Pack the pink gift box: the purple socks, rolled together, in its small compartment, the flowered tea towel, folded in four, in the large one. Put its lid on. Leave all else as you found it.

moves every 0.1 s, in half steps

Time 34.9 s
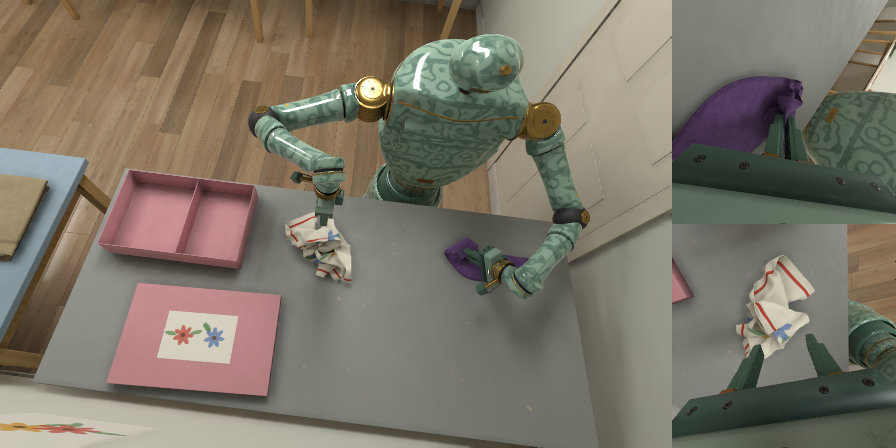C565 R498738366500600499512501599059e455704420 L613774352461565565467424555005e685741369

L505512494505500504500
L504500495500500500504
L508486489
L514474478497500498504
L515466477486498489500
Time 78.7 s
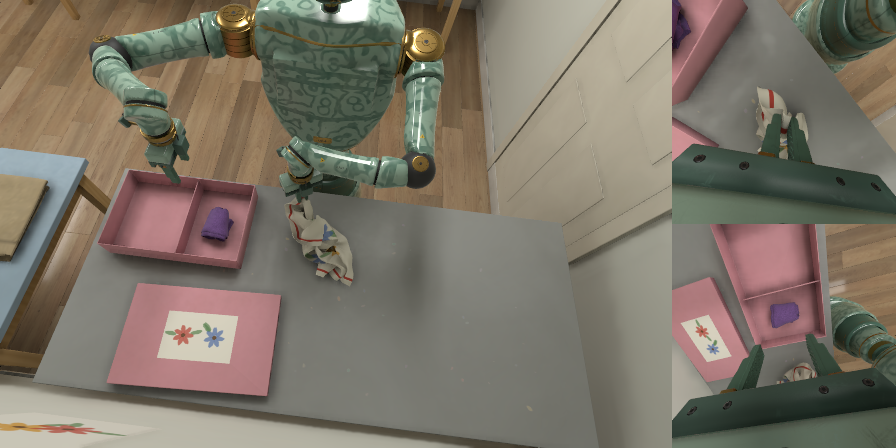C565 R406700376500600499512501599059e366665433 L481742382500600499591500542010e553686372

R499456502e505454504 L500456500e501446508
R499456502e505454504 L500454500e500446507
R500454500e503452502 L500454503e500446507
R502456501e504452501 L500456503e500446507
R502454501500500500500e504452501 L500454500e500446507
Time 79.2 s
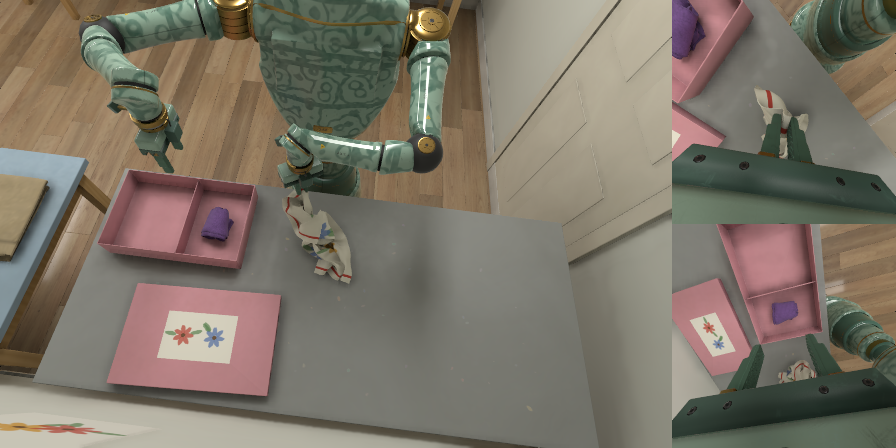C565 R406688376500600499512501599059e367653434 L481730382500600499591500542010e553672374

R500458500e504454501 L500456500e500448507
R500456500e504452501 L500456500e501446506
R500458500e503454502 L502458501e501448506
R502456501500500500500e503452502 L502456501e501448506
R502456501e503452502 L500458500e499448504
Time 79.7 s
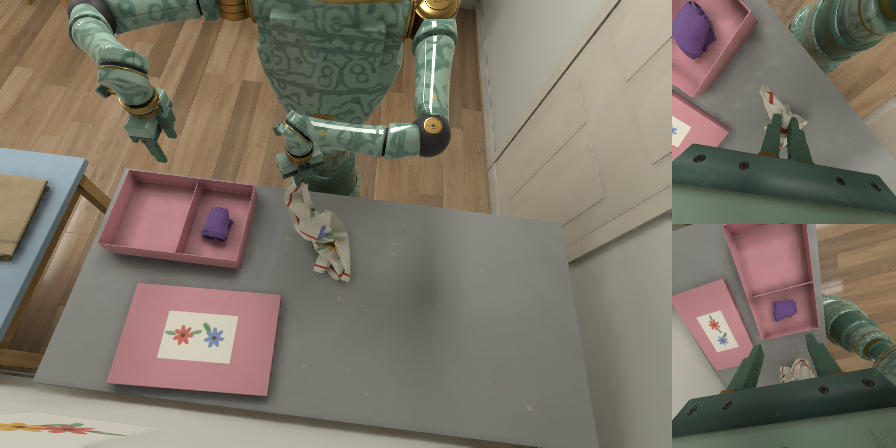C565 R406677376500600499512501599059e368641435 L481719382500600499591500542010e554658376

R500460500e503456502 L500462500e499450504
R500470500e503462502 L500468500e498456506
R500478500e502470501 L499476502502500501500e499466504
Re502482501 L500488503e497478500
hold
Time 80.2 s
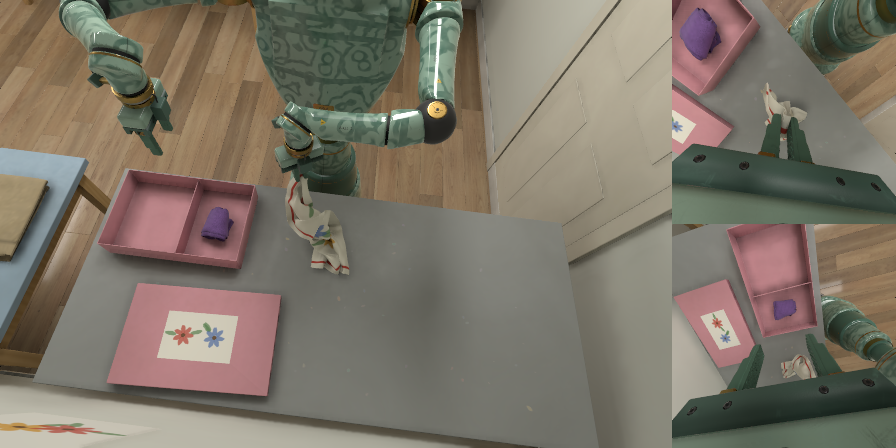C565 R406672376500600499512501599059e368632436 L481714382500600500591500542010e553648377

R500496500500500500500
hold
hold
hold
L500498500
hold
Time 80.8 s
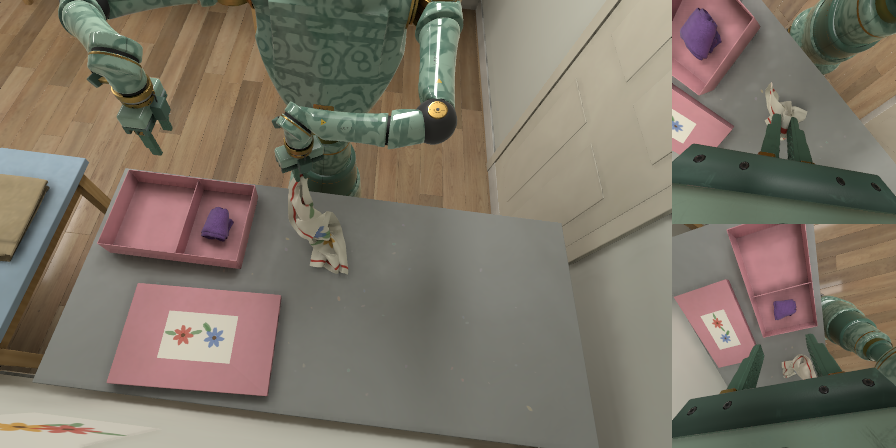C565 R406671376500600499512501599059e368632436 L481713382500600500591500542010e553648376

R517512501499502494497 L506486495
R552540502496506479500 L517460485500504500500
R578564499493508467500 L525438477500508500500
R590572498491508463500 L528432473501508498500
R592570498489508462494 L529432472501508498500
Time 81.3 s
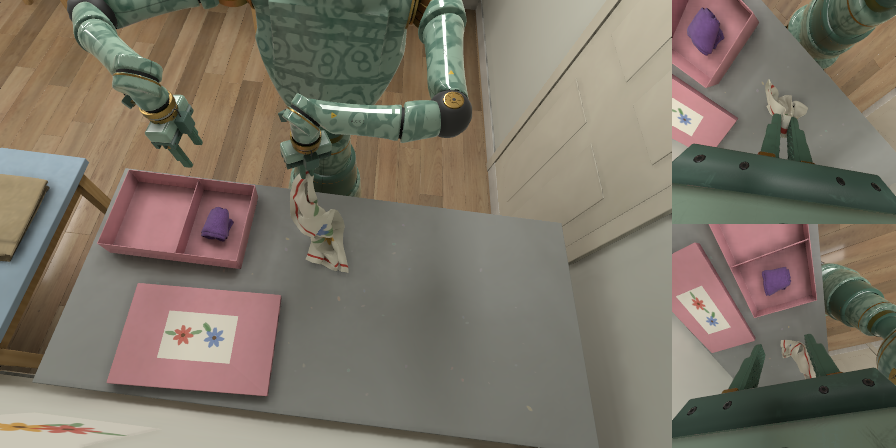C565 R422684375521598494518502598050e368639436 L486701376500600500593500538010e558641375

R591568499489510462500 L528430473500508500500
R591568499490510460497 L528430473498508499500
R591568499490510460500 L528432473498508499500
R590568498489510462497 L529432472501508498500
R590566498489510462500 L529432472501508498500
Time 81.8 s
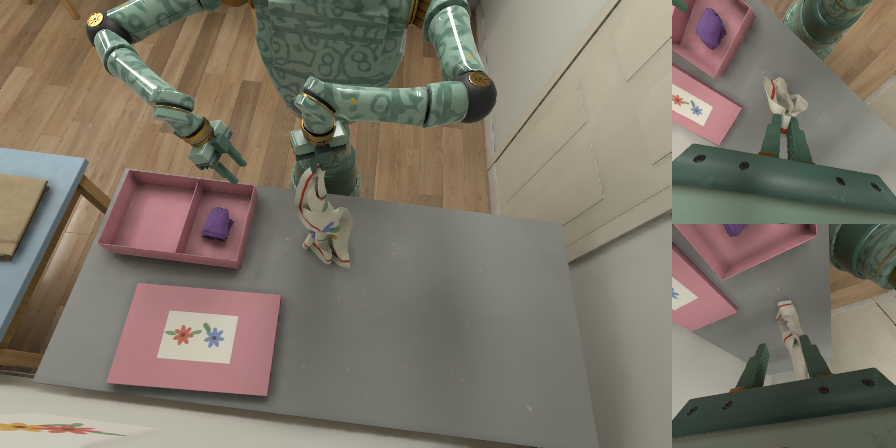C565 R445703375551584483528503596044e370653438 L494684369500600500595500531010e565630375

R590566498489510462497 L529432472500508500500
R590564498489510462500 L528432473500510500500
R590564498489510462497 L528432473500510500500
R587564498489510462500 L529432472498508499500
R570554498491508468500 L524444478498506499500
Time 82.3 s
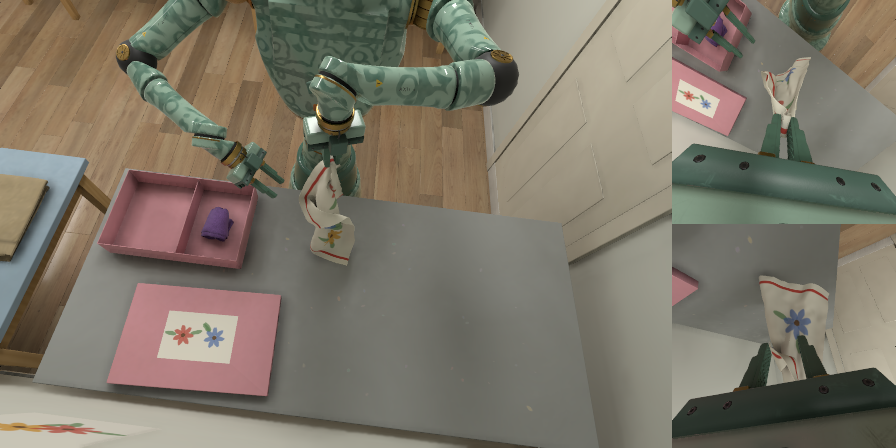C565 R467720374573562471536500593038e377672440 L501666361500600499597500523010e571620377

R537528501496506482500 L513468490
R510506500498502493500
hold
R499500502
L500500500
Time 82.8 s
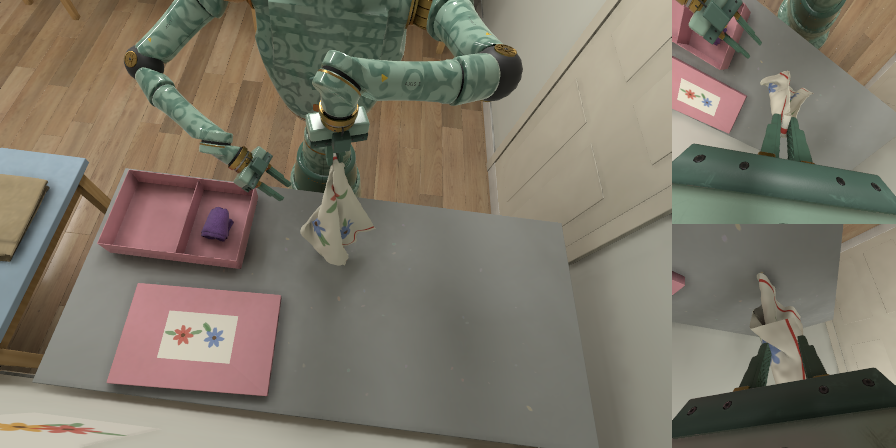C565 R470722374576557469538500593038e379677441 L502664361501600499597500522010e572617378

hold
hold
hold
hold
hold
